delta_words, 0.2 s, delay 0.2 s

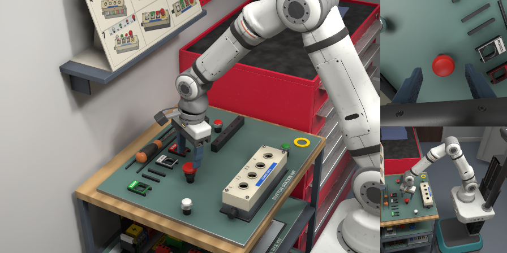R -29 899 1252, -9 99 6, -56 -9 83, 62. Base. Camera 1799, -2 54 84, 100 3 0

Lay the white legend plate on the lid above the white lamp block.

R left 55 down 11 away 74 tipaway 3 ccw 21 tipleft 1 B500500500
